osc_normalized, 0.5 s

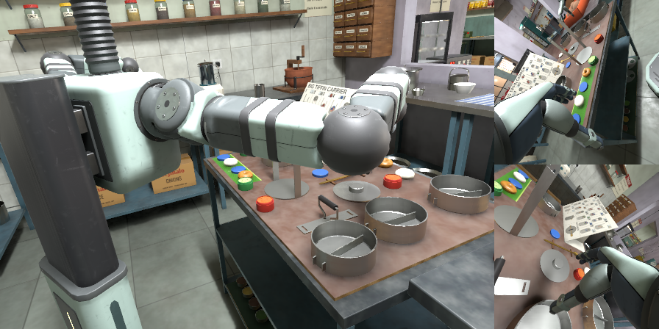R 455 -411 954, 11 9 -99, 89 44 14, 81, tips 13 -10 103, 20 89 104, 5 89 106, -8 33 55. L 440 308 978, 0 -1 -100, -38 93 -1, 81, tips 13 10 103, 18 -89 104, 3 -89 105, -11 -90 102. Base. Camera -303 -647 1268, 72 59 -37, 60 -79 -9

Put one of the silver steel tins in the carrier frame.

[-0.059, -0.172, -0.065, -0.008, -0.010, 0.193, -1.00, 0.000, 0.000, 0.000, 0.000, 0.000, 0.000, 0.000, 0.000, 0.000, 0.000, 0.000, 0.000, 0.000, 0.002, -0.001, 0.000, 0.000, 0.000, -1.00, 0.000, 0.000, 0.000, 0.000, 0.000, 0.000, 0.000, 0.000, 0.000, 0.000, 0.000, 0.000, 0.000, 0.000, 0.000]
